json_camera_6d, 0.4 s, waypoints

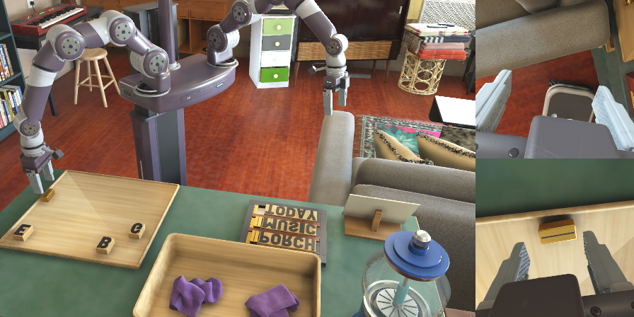R -644 83 1365, -3 84 54, 10 -54 84, 63. L 355 -188 1498, 9 89 45, -64 40 -66, 94. Base. Camera 895, 3 -84 -54
{"right": {"position": [-0.644, 0.083, 1.365], "rotation": [-0.994, -0.081, 0.069, 0.102, -0.538, 0.837], "gripper": 0.063}, "left": {"position": [0.355, -0.188, 1.498], "rotation": [0.763, 0.230, -0.605, -0.641, 0.399, -0.656], "gripper": 0.094}, "base": [0.000, 0.000, 0.000]}

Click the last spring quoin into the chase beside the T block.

{"right": {"position": [-0.648, 0.107, 1.385], "rotation": [-0.995, -0.073, 0.066, 0.095, -0.535, 0.840], "gripper": 0.059}, "left": {"position": [0.355, -0.188, 1.498], "rotation": [0.763, 0.229, -0.605, -0.641, 0.398, -0.657], "gripper": 0.094}, "base": [0.000, 0.000, 0.000]}
